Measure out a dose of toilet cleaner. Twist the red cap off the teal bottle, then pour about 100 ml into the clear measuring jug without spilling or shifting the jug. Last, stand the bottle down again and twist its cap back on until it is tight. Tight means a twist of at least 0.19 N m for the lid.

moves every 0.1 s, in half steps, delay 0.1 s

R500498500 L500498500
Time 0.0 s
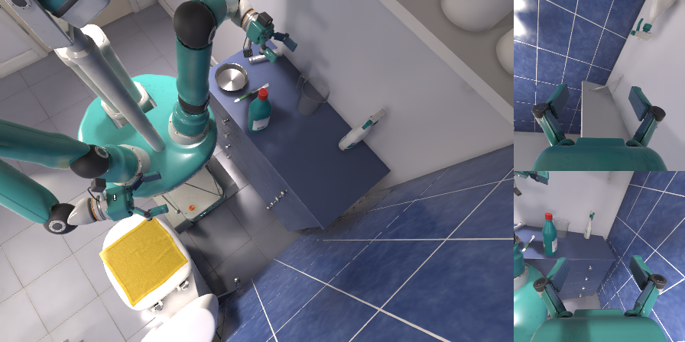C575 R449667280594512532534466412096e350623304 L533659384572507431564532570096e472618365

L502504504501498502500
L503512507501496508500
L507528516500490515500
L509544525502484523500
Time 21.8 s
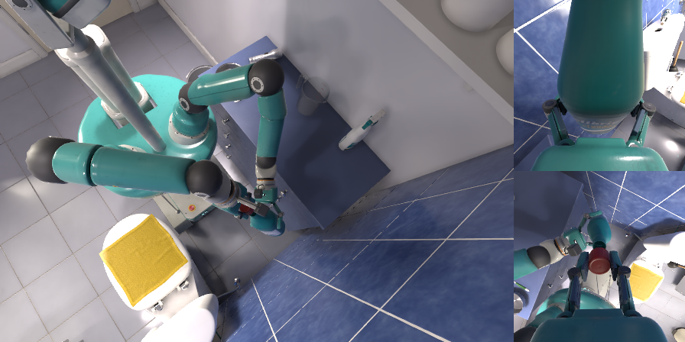C575 R503676270539591488460505408034e409625287 L522721260501527404409540510082e515642351

L510494526499496512500
L520492546499496518500
L527492565499494527500
L532492576499492533500
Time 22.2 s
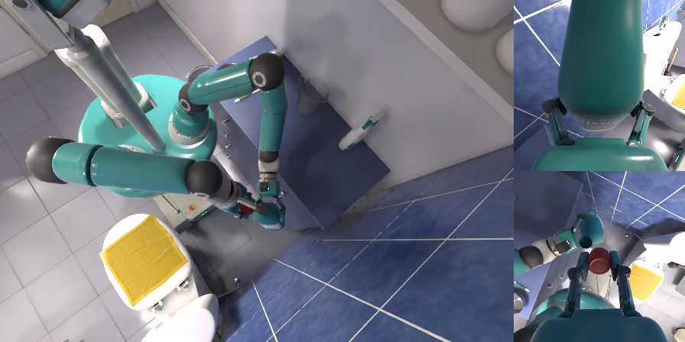C575 R503676270539591488460505408034e409625287 L525721267501527404405529507082e516642355

L532490582500492535500
L529490585500492535500
L526492587498490536500
L522492589499490538500
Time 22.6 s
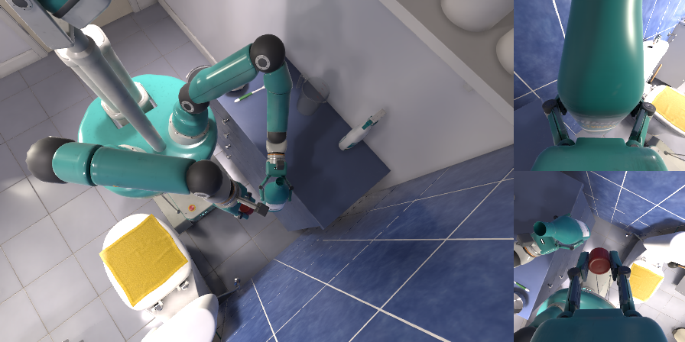C575 R503676270539591488460505408034e409625287 L532720285499527404400503501082e516640367

L520492590499490538500
L516492589499490538500
L513492588499492538500
L509492590499492538500
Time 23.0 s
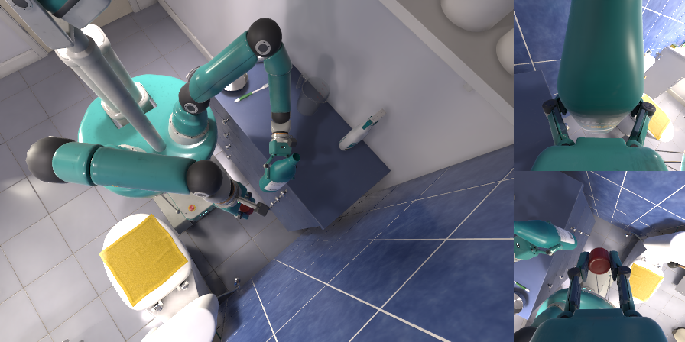C575 R503676270539591488460505408034e409625287 L535719305499526403404474494082e514638379

L505492590499490538500
L500492590497490538500
L497492591497490538500
L494492590499490538500
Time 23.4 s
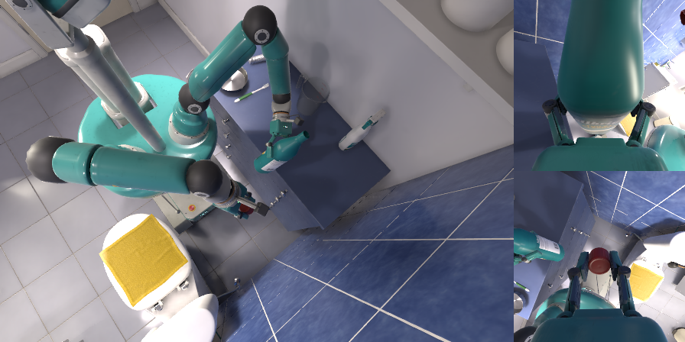C575 R503676270539591488460505408034e409625287 L536718324498524403415448489082e511638388

L490490590499492538500
L484492588499492538500
L483492589498490540500
L480492588498490540500
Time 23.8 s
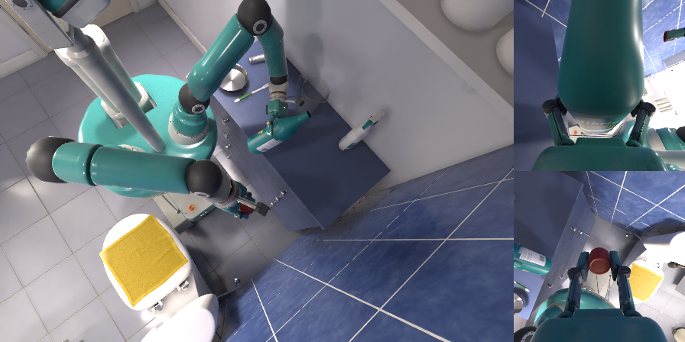C575 R503676270539591488460505408034e409625287 L533718344498524403433427484082e507637396

L476492585499492538500
L476494579498492536500
L477494571499492533500
L482494554498494525500
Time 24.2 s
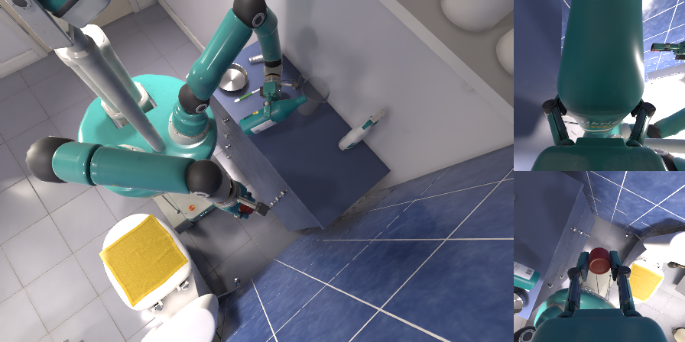C575 R503676270539591488460505408034e409625287 L528717362498522403457412481082e504638402

L487494534499496518500
L493496514
L497496503
hold
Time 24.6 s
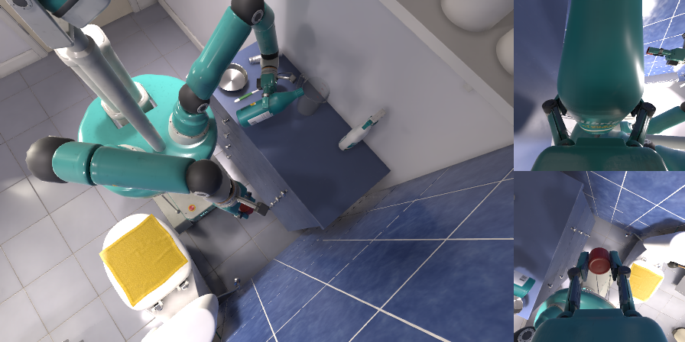C575 R503676270539591488460505408034e409625287 L526717368498522402466408480082e503639405

L500496500499500503500
hold
L498494501499500503500
L499494503
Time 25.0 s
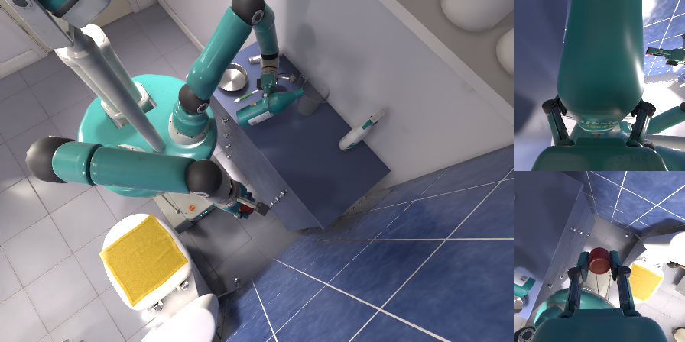C575 R503676270539591488460505408034e409625287 L526717368498522402466408480082e503639405

L507496506499498503500
L517496510499494503500
L534496518499488503500
L546496525501484502500
